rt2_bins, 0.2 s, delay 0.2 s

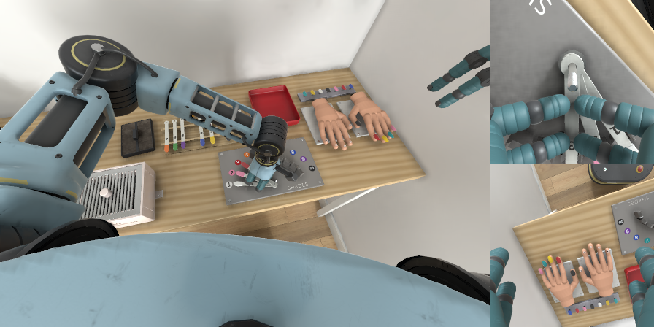R 385 -352 1163, 0 0 -100, 0 100 0, 112, tips 19 -66 131, 19 66 131, -19 66 131, -19 -66 131. L 345 -25 833, 0 0 -100, -87 49 0, 2, tips 19 9 109, 19 -10 109, -19 -10 109, -19 9 109. Base. Head 6 63. Camera 116 5 1373, 45 5 -89, 11 -99 0

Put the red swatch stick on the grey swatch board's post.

0 128 128 128 128 128 128 0 128 128 128 128 128 128 128 128 128 128 128 128 128 128 128 128 128 128 228 128 128 128 128 128 128 128 128 128 128 128 128 128 128 128 128 128
